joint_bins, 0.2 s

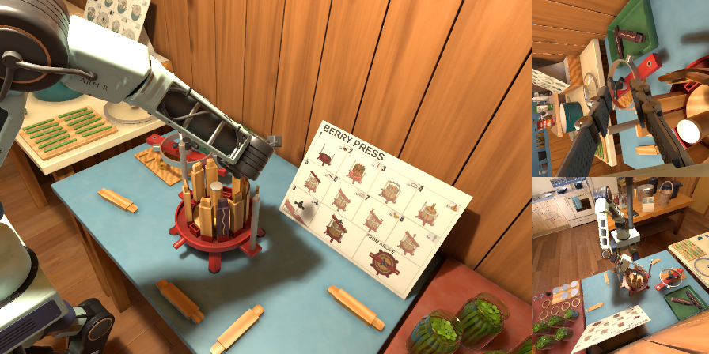R joints 46 30 18 108 60 59 -62, 556 -43 260, 45 71 -54, 8 -63 -77, 29. Torso joints 330. Base. Camera 79 -570 787, 58 48 -66, 68 -73 7

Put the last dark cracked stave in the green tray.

154 124 131 134 118 146 46 53 128 128 128 128
